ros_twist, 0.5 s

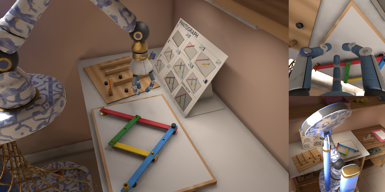R 535 -35 99, 0 -1 -100, 15 -99 1, 30, tips 0 -23 147, 20 11 146, -20 11 147. Base. Camera 304 -838 705, 23 76 -61, 95 -30 -2

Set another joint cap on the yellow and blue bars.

twist: {linear: {x: -0.061, y: 0.200, z: -0.052}, angular: {x: 0.00, y: 0.00, z: 0.00}}
gripper: {position: 0.030}
thumb: {thumb_x: 0.000, thumb_y: 0.000, thumb_z: 0.000}
index: {index_x: 0.000, index_y: 0.000, index_z: 0.000}
middle: {middle_x: 0.000, middle_y: 0.000, middle_z: 0.000}
cmd_vel: {linear: {x: 0.000, y: 0.000}, angular: {z: 0.000}}
